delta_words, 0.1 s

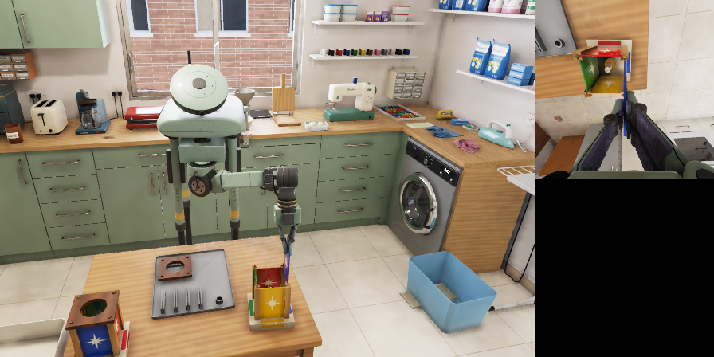R 80 770 1056, 3 97 -25, 99 0 11, 2. Base. Camera 1803, 1 43 90, 100 -2 0

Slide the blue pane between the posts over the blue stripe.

R left 1 down 5 near 1 close 2 B500500500
